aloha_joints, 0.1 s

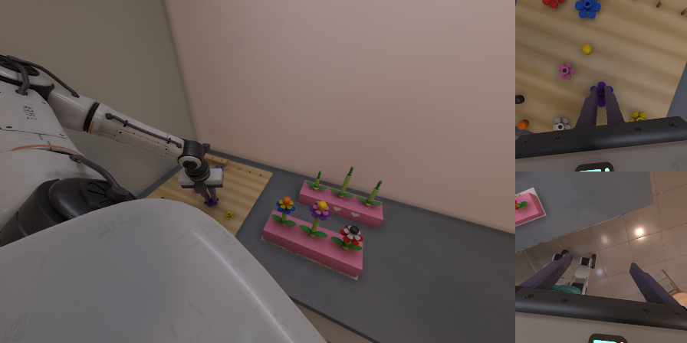R joints -29 130 54 112 128 -92 51, 366 -246 339, 0 0 -100, 0 -100 0, 128. L joints 34 109 -72 123 63 -48 85, 279 543 30, 17 22 -96, 80 -60 0, 16. Torso joints 391. Base. Head 51 40. Camera 124 66 550, 48 60 -64, 78 -63 0
[0.592, 1.903, -1.252, 2.140, 1.103, -0.838, 1.491, 0.12, -0.506, 2.272, 0.950, 1.953, 2.241, -1.602, 0.885, 1.00, 0.391, 0.000, 0.000, 0.000, 0.891, 0.693]

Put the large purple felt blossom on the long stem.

[0.606, 1.930, -1.203, 2.164, 1.161, -0.877, 1.447, 0.11, -0.507, 2.272, 0.950, 1.953, 2.241, -1.602, 0.884, 1.00, 0.391, 0.000, 0.000, 0.000, 0.891, 0.693]
